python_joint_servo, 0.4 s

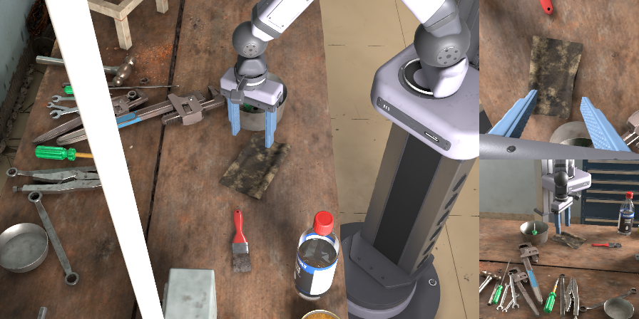R joints 40 29 114 3 39 -61, 355 -236 84, 0 4 -100, 32 -95 -4, 76. Torso joints 821. Camera 997 410 1104, -43 -46 -77, -73 68 0
arm.servo_j([0.696, 0.511, 1.986, 0.044, 0.673, -1.057])
arm.gripper.move(0.076)
torso.move(0.821)

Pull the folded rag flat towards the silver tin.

arm.servo_j([0.705, 0.444, 2.077, 0.010, 0.626, -1.039])
